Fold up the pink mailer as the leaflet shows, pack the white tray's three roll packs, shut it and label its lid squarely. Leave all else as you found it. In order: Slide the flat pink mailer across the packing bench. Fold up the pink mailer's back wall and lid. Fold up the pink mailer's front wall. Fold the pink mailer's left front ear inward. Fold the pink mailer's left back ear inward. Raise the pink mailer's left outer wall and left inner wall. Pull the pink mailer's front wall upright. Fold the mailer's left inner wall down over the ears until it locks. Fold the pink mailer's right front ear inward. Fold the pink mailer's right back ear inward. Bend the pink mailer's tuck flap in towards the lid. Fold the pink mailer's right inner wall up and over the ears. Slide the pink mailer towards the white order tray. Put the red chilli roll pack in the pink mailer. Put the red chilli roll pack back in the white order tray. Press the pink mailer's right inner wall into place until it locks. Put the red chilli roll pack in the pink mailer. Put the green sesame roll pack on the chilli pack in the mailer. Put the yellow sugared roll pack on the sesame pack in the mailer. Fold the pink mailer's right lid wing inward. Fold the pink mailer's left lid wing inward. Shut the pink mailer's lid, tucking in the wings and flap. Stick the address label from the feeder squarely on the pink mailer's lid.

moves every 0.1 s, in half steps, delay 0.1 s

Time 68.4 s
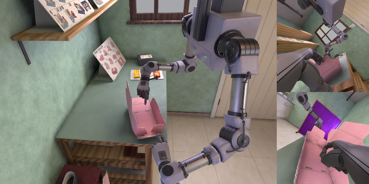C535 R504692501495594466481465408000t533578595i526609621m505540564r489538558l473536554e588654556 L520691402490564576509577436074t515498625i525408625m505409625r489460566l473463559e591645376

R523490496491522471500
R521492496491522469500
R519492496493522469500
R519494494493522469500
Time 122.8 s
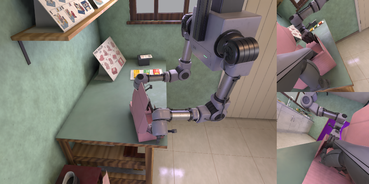C535 R511708489521592466514463408000t532578594i526610621m505540564r489537559l473536554e572658535 L517706430500600502517502401044t515483624i523423625m505424625r487423622l466423609e593658431

hold
R487500509500502502500
R463498524501506508500
R451496543503508512500
R456496556503508514500
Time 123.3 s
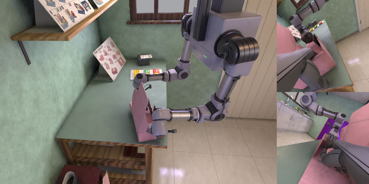C535 R507708491518592466513463408000t532578594i526609622m505540564r489537559l473536554e570658537 L517706430500600502517502402044t515483624i523423626m505424625r487423622l466423609e593658431

R473498549503508512500i500501499
R489500527
hold
Lm500493501
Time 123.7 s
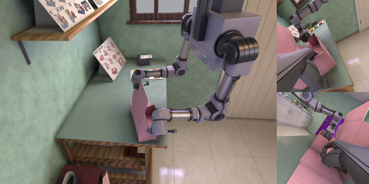C535 R500707500509594467512466407000t532578594i526609621m505540564r489537559l473536554e569657546 L517706430500600502517502402043t515483624i523424625m505425625r487423622l466423609e593658431

Li499511498
hold
R502498520502500502500 Lm500494502
R502494559503500508500 Li499512499
